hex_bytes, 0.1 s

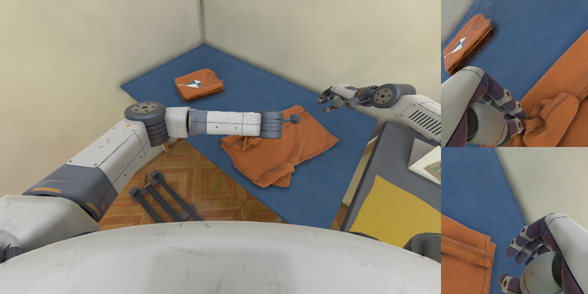R 445 460 509, -7 97 24, -27 -25 93, 21, tips 15 29 124, 21 65 125, 4 65 125, -13 65 122, -27 67 110. L 118 506 396, -2 100 8, 25 8 -96, 0, tips 13 -41 124, 21 -51 126, 4 -50 125, -13 -47 122, -28 -49 109. Base. Head 0 57. Camera 563, 0 84 54, 100 0 0

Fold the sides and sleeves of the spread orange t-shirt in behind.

800800800800800800C7A80080080080080080080080080080080080080080080081F8557DD82980183EFFF800800800800800800800800800800800800800800800800800800800800
